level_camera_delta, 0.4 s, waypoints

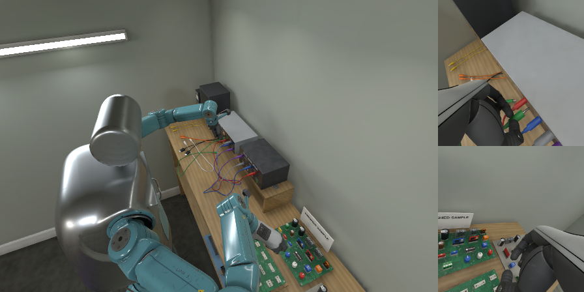R 133 721 380, 11 98 18, 85 0 -53, 11, tips 17 28 106, 18 66 108, 7 43 74. L -21 764 1007, 33 89 -32, 31 -42 -85, 0, tips 18 -35 107, 19 -57 107, 6 -45 63. Base. Camera 1743, -2 62 78, 100 4 0

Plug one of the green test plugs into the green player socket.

R500500500500500500501t499500499i500501500m500500500 L508500503500500500499t502479485i503517489m500500500 B500500500
